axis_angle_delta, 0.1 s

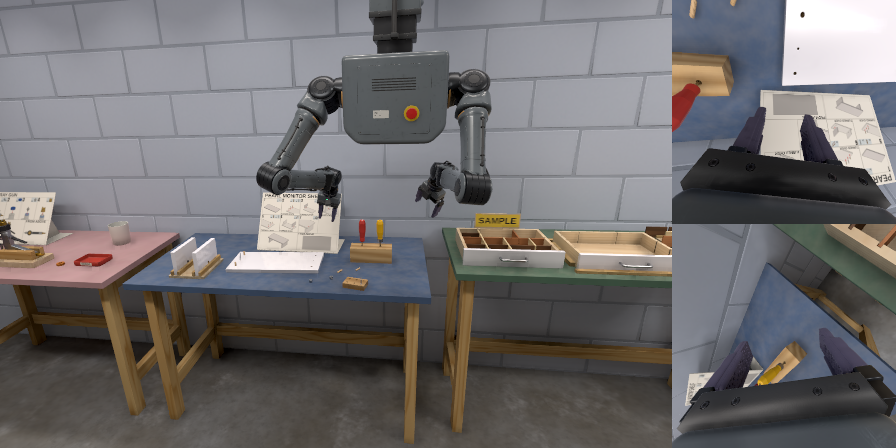R 312 -131 263, 50 22 -84, -55 -66 -50, 94. L 274 307 218, 27 20 -94, 4 98 21, 50. Base. Camera -1364 -53 748, 93 18 -32, 18 -98 -4

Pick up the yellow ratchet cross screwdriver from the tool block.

right position: 0.0 0.0 0.0
left position: 0.9 -5.8 0.6; rotation: 0.20 0.29 -0.93 17.7
base: 0.0 0.0 0.0
